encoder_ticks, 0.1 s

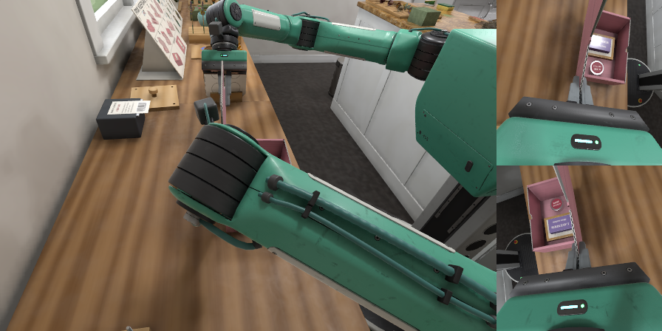R joints 87 43 -72 82 112 -78 -44, 685 -175 971, 6 62 -78, 99 -12 -2, 2. L joints 91 33 -78 68 119 -84 -58, 715 138 972, -7 -60 -79, -100 8 3, 2. Torso joints 493. Base. Camera 740 443 1310, -15 -73 -67, -99 16 5
3032,2537,1233,2986,3326,1159,1551,2,3084,2426,1165,2824,3398,1096,1389,2,493,0,0,2048

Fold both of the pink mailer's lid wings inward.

3039,2551,1224,3020,3301,1189,1677,1,3091,2442,1155,2859,3383,1127,1513,0,493,0,0,2048
